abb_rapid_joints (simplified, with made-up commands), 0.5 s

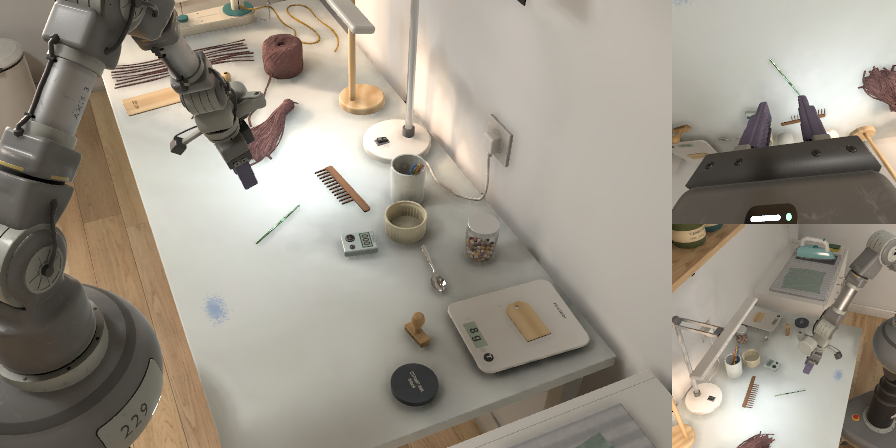R joints -86 43 3 108 -29 18 65, 66 522 182, 12 23 -97, -77 63 5, 40. Torso joints 197. Camera 710 -461 1127, -30 66 -68, 92 39 -2
MoveAbsJ [-86.4,43.0,3.1,108.2,-29.3,17.5,65.1], v10, fine, tool0;
g_MoveTo 39.7;
Set_torso [197.3];

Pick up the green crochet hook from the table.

MoveAbsJ [-97.9,57.2,-14.7,110.5,-39.7,-10.5,56.8], v200, fine, tool0;
